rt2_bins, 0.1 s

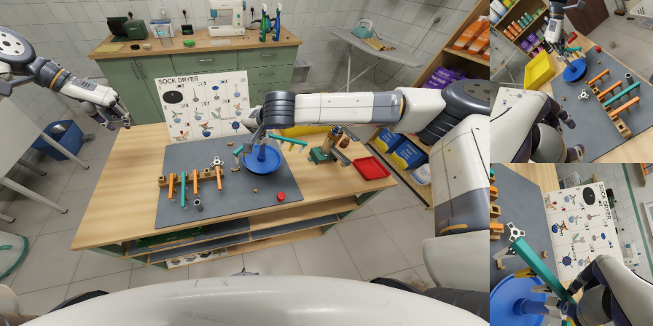R 564 -64 210, 33 -30 -90, 71 70 3, 0, tips 15 36 124, 16 56 126, 7 45 63, -10 43 55, -22 41 51. L 536 363 282, 1 0 -100, -17 99 0, 14, tips 15 -26 124, 15 -68 126, 6 -43 74, -10 -40 66, -21 -39 59. Camera 126 -3 596, 63 -2 -78, -4 -100 0

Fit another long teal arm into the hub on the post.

0 128 128 126 128 128 128 255 128 128 128 128 128 128 128 128 128 128 128 128 128 128 128 128 128 128 128 128 128 218 128 128 128 128 128 128 128 128 128 128 128 128 128 128 128
